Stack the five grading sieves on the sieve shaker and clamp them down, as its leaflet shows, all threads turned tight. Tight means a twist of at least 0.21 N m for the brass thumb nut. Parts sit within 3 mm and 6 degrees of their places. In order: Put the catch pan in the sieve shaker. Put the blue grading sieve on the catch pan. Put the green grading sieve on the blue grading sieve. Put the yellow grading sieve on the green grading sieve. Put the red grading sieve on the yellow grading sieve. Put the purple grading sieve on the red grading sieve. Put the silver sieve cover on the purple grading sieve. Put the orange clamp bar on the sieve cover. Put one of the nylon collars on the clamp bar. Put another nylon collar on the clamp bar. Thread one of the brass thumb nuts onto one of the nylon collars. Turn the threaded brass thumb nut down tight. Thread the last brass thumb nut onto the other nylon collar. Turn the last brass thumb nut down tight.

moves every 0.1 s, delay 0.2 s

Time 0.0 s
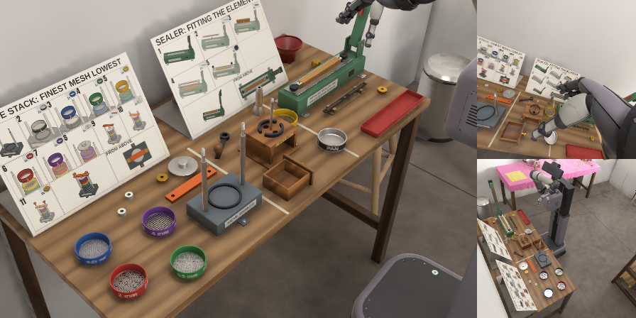C541 R563652533455588485453491588081t513490603i518589604m503590605r489590602e636630581

hold
B500502500
B500507500
B499515500
B499523500
B498530500
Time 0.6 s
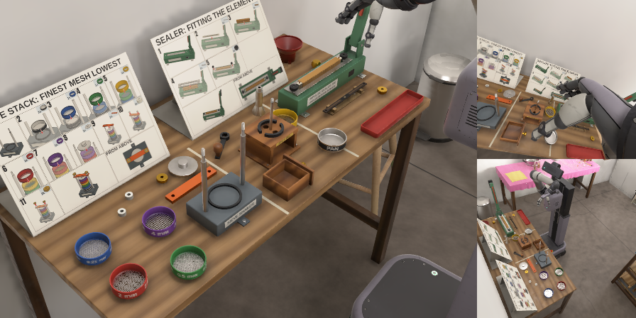C541 R563652533455588485453491588081t513490603i518589604m503590605r489590602e635630580

B498537499
B498543499
B498549500
B497555500
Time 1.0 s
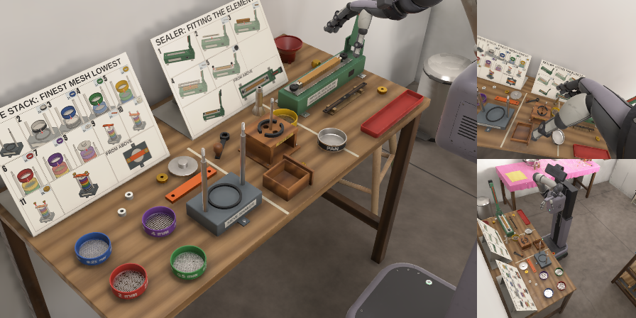C541 R555652522455588485453491588081t513490603i518589604m503590605r489590602e628630570

B497561499
B497565499
B497568500
B497570500
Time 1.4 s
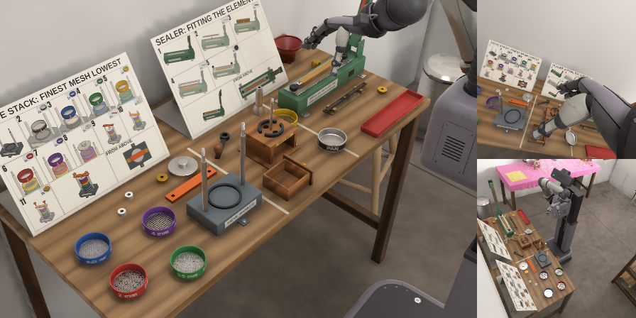C541 R540652503455588485453491588081t513490603i518589604m503590605r489590602e615630553

B497573499
B496574499
B496575499
B496575499
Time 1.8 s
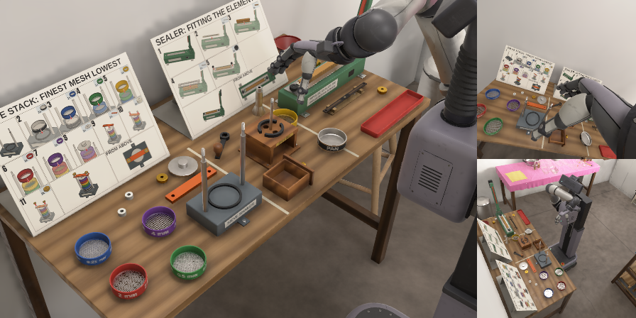C541 R522652480455588486453491588081t513490603i518589604m503590605r489590602e597630530

B497574499
B497572500
B497569500
B496566500
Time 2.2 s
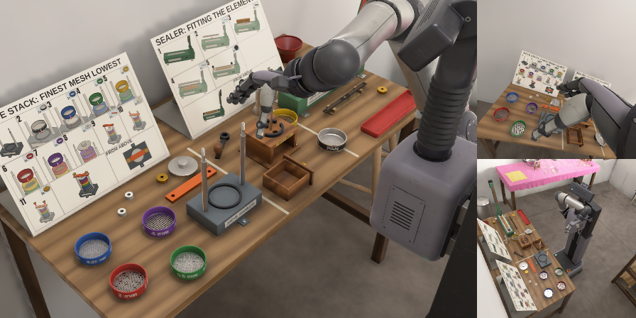C541 R505652457455588486454490588081t513490603i518589604m503590605r489590602e578630505

B497562499
B497557499
B498551499
B498545500
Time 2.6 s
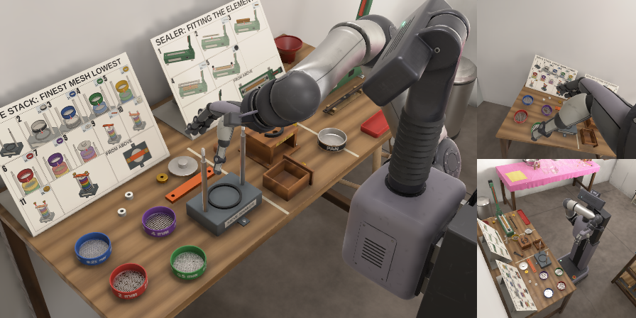C541 R486652433455588486454490588081t513490603i518589604m503590605r489590602e561630483

B498539500
B498533500
B499526500
B499518500
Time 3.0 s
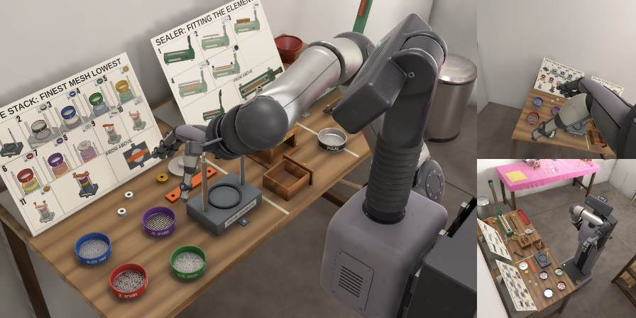C541 R474652419455588486454490588081t513490603i518589604m503590605r489590602e549630467

B500510500
hold
hold
hold
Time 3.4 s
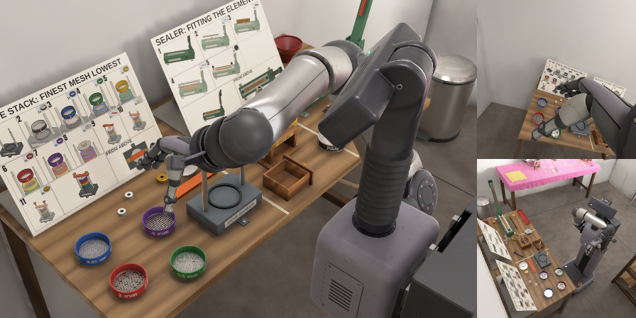C541 R470652413455588486454490588081t513490603i518589604m503590605r489590602e544630461

hold
hold
hold
hold
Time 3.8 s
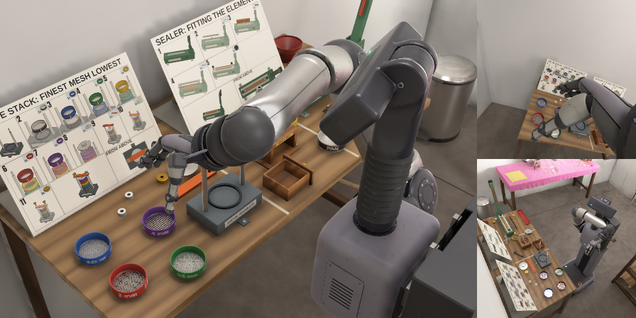C541 R471652414455588486454491588081t513490603i518589604m503590605r489590602e543630461

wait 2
Ri501500500r500487501
Ri502500500m501500500r500463494
Rm502500500r502448471
Rr502460456
Rr502483464
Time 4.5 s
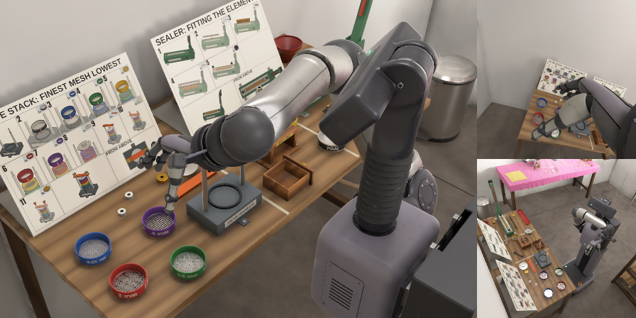C541 R471652414455588486454491588081t513490603i519589604m504590605r489573603e543630461

Rr501496483
Rr500499494
Rr500500496
R499500501
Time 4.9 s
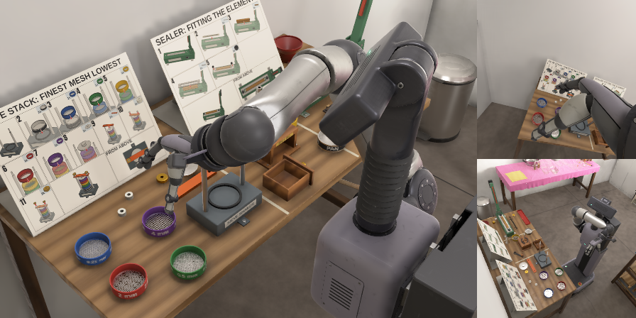C541 R471652414455588486454491588081t513490603i520589604m505590605r491534561e543630461

R497503505500502500500
R493506511499506501500
R489511520498510502500e500501504
R484517530497514503500e500501506
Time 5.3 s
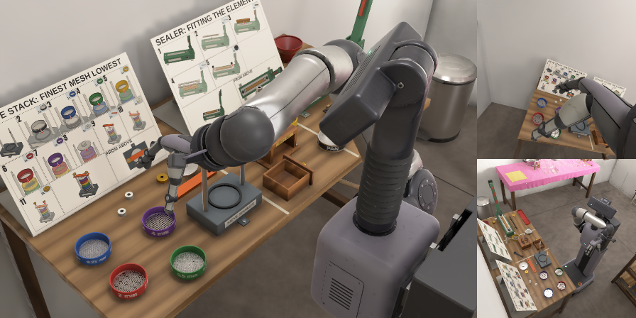C541 R470652414455588486454491588081t513489603i520589604m505590605r491534556e543630461

R481522540496518504500e501501508
R479528551496523505500e500502510
R478533562496527506500e500503511
R480538574496530508500e500504513
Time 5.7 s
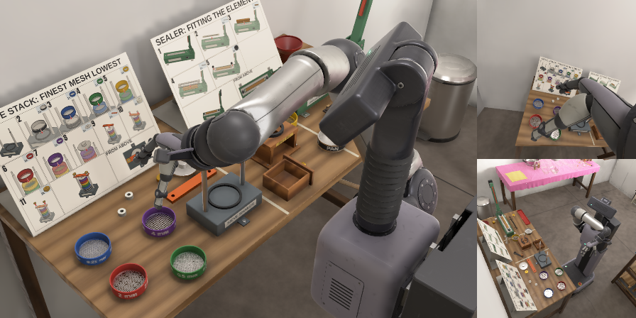C541 R466657422451587490466492594081t513489603i520589604m505590605r491534556e543630462

R483543585496533509500e501505515
R490548595496537510500e502506517
R498552605496540511500e502506519
R509555613497542512500e503507520
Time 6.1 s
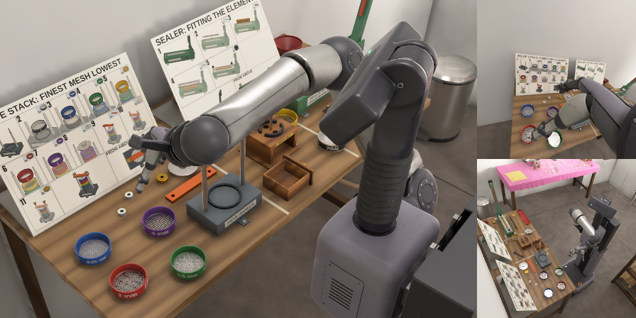C541 R459668443443582502496495600081t513489603i520589604m505590605r491534556e543631466

R523558620498544512500e504507522
R538560623500545513500e505508523
R553560625502546513500e507508523
R567558623504545513500e509508523
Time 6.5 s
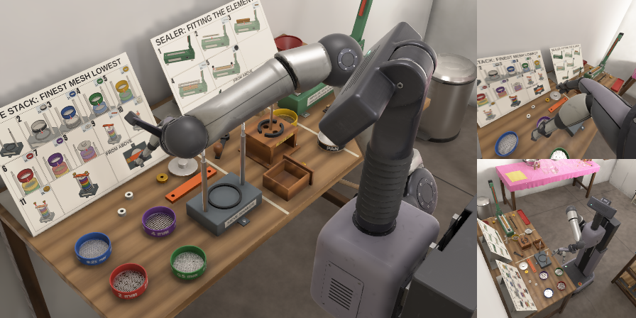C541 R460684477439576524538501592081t513489603i520589604m505590605r491534556e544633473

R579552620506541512500e512507523
R588544614508535510500e516505523
R592535608508526506500e521503522
R594526601508517502500e526501521
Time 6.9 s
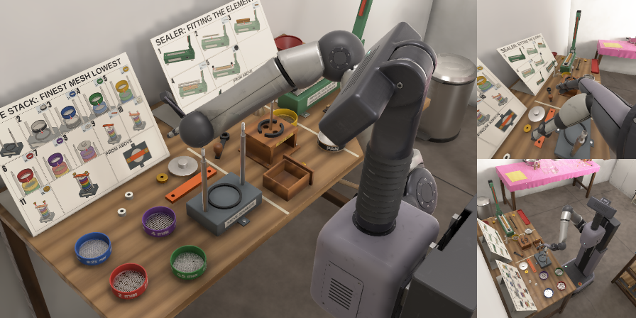C541 R474700512446568550572507569081t513489603i520589604m505590605r491534556e547636480

R593520592505507498500e530500519
R591516581503500494500e534498517
R590517567499494491500e536498515
R589519553496492489500e536499513
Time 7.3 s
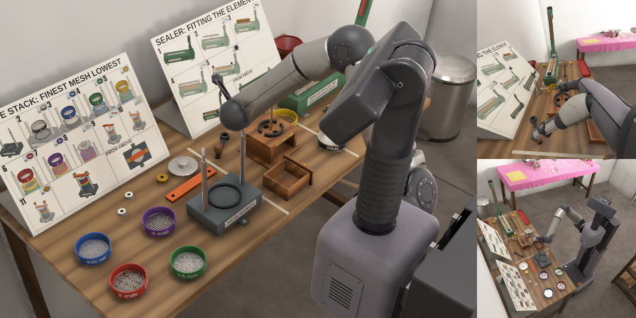C541 R502711546458560568587508548081t513489603i520589604m505590605r491534556e554636487

R587523539493491488500e535500510
R583525527490491488500e533501509
R578527515489491488500e530501507
R572528506488492490500e527502506
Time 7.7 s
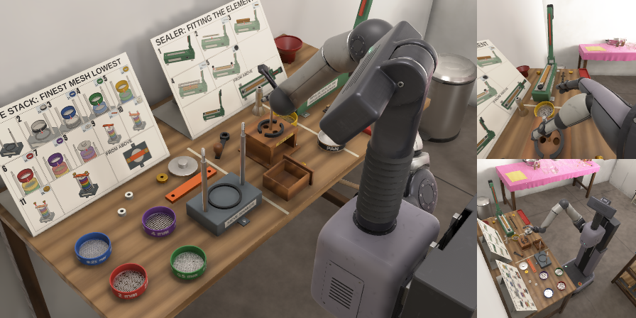C541 R533718569460565565585500553081t513489603i520589604m505590605r491534556e565636491

R564527499488494491500
R554524494488495493500
R544520492490496494500
R534516492492497496500
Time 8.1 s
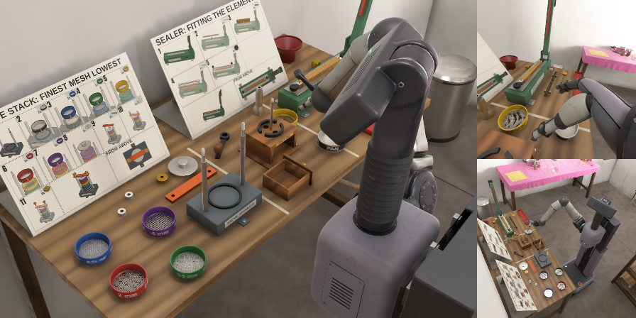C541 R556727572462576553579498561081t513489603i520589604m505590605r491534556e574637493

R523511493494498497500
R513506496
hold
hold
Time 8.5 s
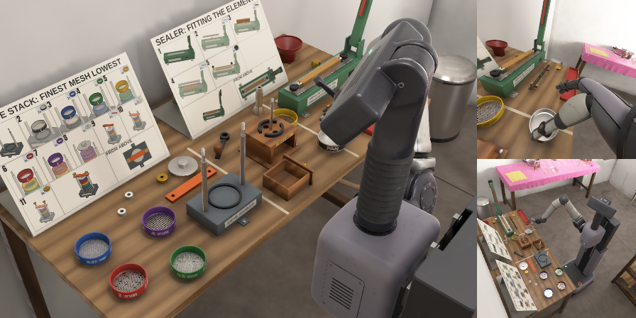C541 R568733570464583543577500564081t513489603i520589604m505590605r491534556e580637494

R500500499
hold
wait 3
R499498498
hold
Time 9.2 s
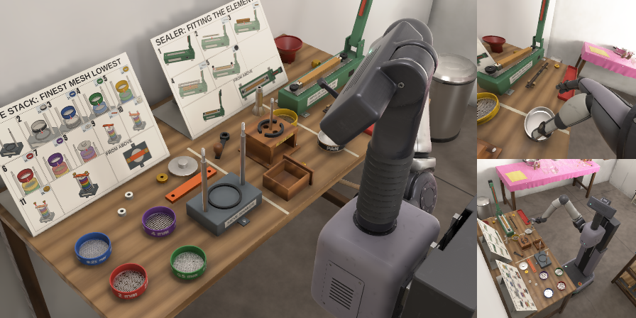C541 R570734570465584542577500564081t513489603i520589604m505590605r491534556e580637494

hold
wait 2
R501513499
R501526498
R501536499
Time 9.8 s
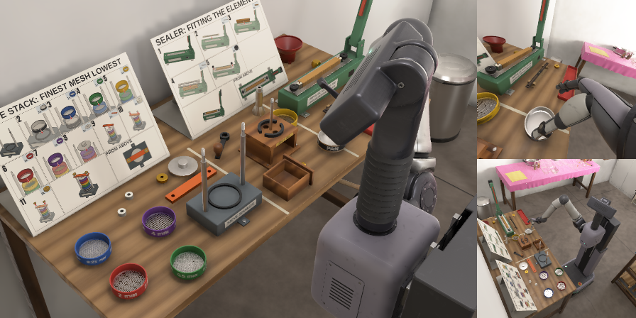C541 R570733569465584542577500564081t513489603i520589604m505590605r491534556e580637494

R500535500500501500500
R499525500
hold
R499505499
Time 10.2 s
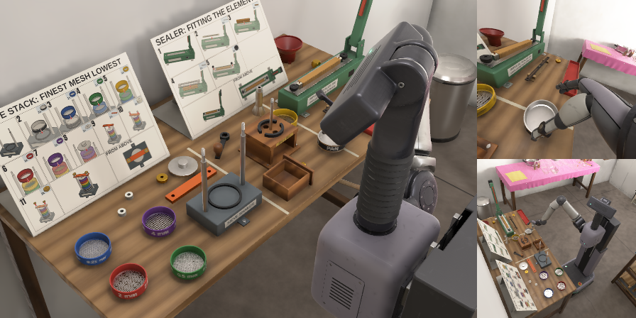C541 R570743569465584542577500564081t513489603i520589604m505590605r491534556e583643499

hold
hold
hold
R498507501
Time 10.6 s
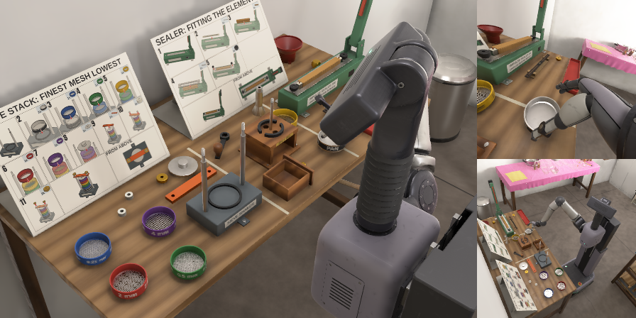C541 R570746569465584542577500563081t513489603i520589604m505590605r491534556e583646502

R496515503
R495523505500501500500
R496525505
R497524503
R499520501t500504501i500494501m500496500
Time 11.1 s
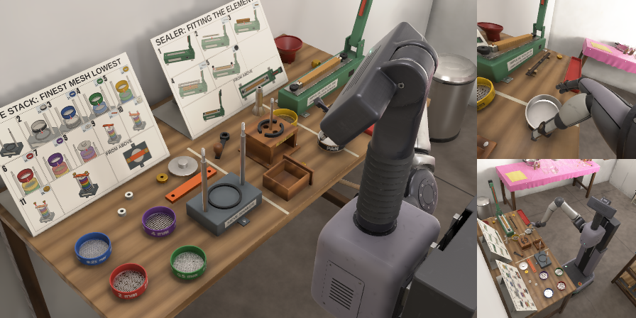C541 R569749570465584542577500563081t513489603i520589604m505590605r491534556e583649504

R499514500t500510501i500492501m500490500
Rm500495500
R499504499t500501500i500500501m500495500
Rt500508502i500495501
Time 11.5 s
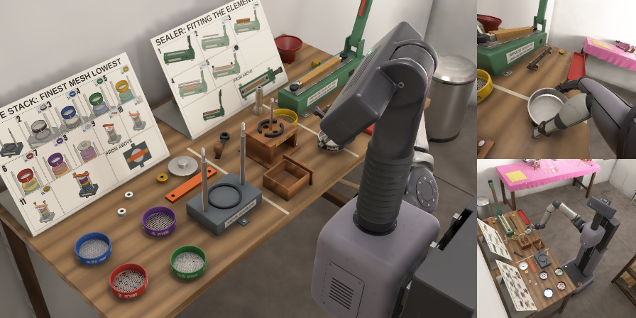C541 R569756571466584542578500563079t513493604i520584605m505585605r491534556e583655508

Rt500520502i499487502m500490500r500500498
Rt501533501i499481502m500485500r500500498
Rt501536499i498481501m500484499r500500498
Rt501536499m500484499r500500498
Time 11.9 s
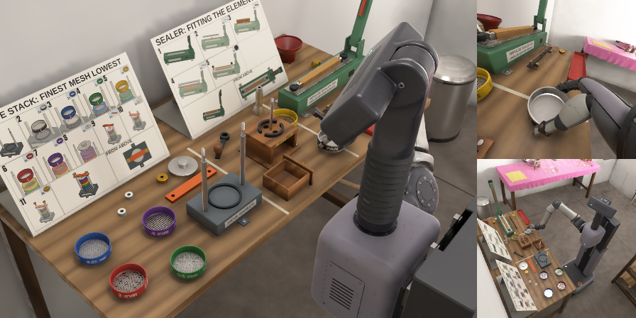C541 R568757571466584543578500563077t513494604i520584605m505583605r491534555e583655508

Rr500500498
Rr500500498
R500500499r500500498
R500492499
R498483498r500500498
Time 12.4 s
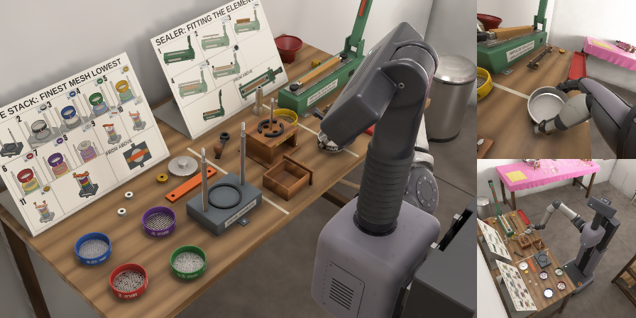C541 R568757571466584542578500563074t514496605i521583605m505582605r491534552e583655508

R493476492
R485473483501501501500r500501498
R474473469501503501500
R465473458501504500500
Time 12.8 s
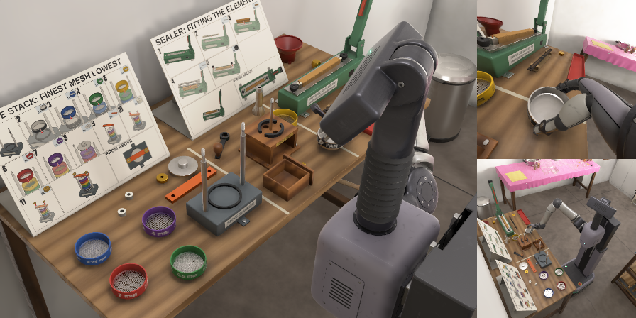C541 R568754571466584542578500563074t513496605i520583605m505582605r491534550e582652506

R458474449501505500500r500501498
R455475444500505500500
R454477441500506500500
R454479439500506500500
